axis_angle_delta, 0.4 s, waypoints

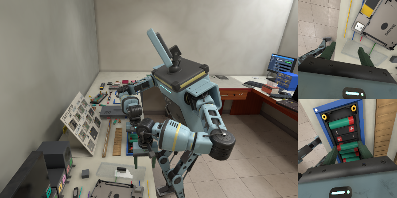R 394 76 836, 0 1 -100, 96 -27 0, 63. L 443 379 906, -1 1 -100, 96 -28 -1, 70. Base. Camera 689 991 1530, -35 -85 -39, -93 37 4

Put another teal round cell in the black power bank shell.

right position: 0.0 0.0 -1.0; gripper: 6.1
left position: 0.0 0.0 0.0
base: 0.0 0.0 0.0
